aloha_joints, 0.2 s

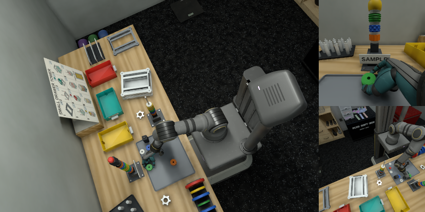R joints 2 58 -15 120 138 61 -107, 481 9 764, 22 67 -71, 95 -32 0, 20, tips 13 18 104, 13 65 106, 5 37 55. Torso joints 555. Base. Camera 290 330 2268, -1 -40 -92, -91 38 -16
[0.027, 1.008, -0.269, 2.096, 2.409, 1.068, -1.859, 0.25, 0.013, 0.018, 0.104, 0.013, 0.065, 0.106, 0.005, 0.037, 0.055, 0.555, 0.000, 0.000, 0.000]

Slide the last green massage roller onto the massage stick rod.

[0.018, 0.916, -0.287, 2.150, 2.372, 1.043, -1.829, 0.07, 0.013, 0.023, 0.103, 0.014, 0.060, 0.105, 0.005, 0.037, 0.056, 0.556, 0.000, 0.000, 0.000]
